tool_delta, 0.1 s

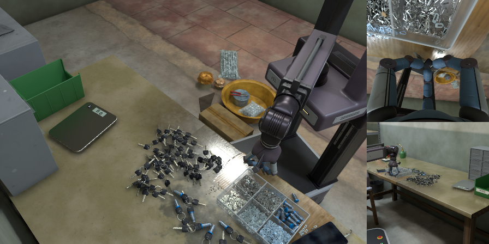R 308 877 619, 7 99 11, -47 -6 88, 17, tips 0 -18 132, 17 9 132, -10 5 133. Camera 905, 3 73 68, 100 -4 0

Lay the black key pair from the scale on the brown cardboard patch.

R501499513500500500485t500502499i495498497m504499498
